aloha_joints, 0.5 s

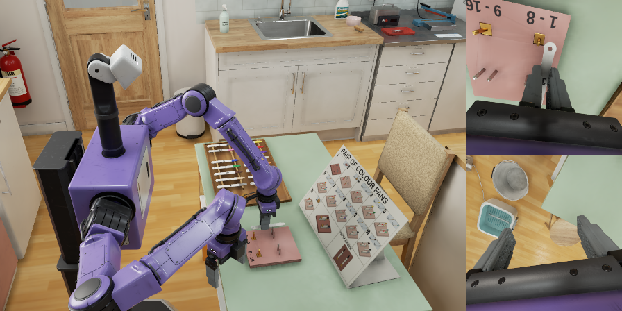R joints 152 78 48 125 -27 -123 129, 383 -316 1052, 0 0 -100, 68 74 0, 94. L joints 131 -13 21 86 3 -52 53, 521 47 866, 0 0 -100, -15 99 0, 13. Torso joints 716. Base. Camera 372 -1055 1910, 3 83 -56, 100 -3 1
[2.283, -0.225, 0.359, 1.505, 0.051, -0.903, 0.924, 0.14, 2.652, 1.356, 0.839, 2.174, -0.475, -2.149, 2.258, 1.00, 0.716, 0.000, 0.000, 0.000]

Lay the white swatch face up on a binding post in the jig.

[2.245, -0.224, 0.397, 1.462, -0.003, -0.924, 0.989, 0.00, 2.654, 1.353, 0.840, 2.173, -0.471, -2.150, 2.260, 1.00, 0.715, 0.000, 0.000, 0.000]
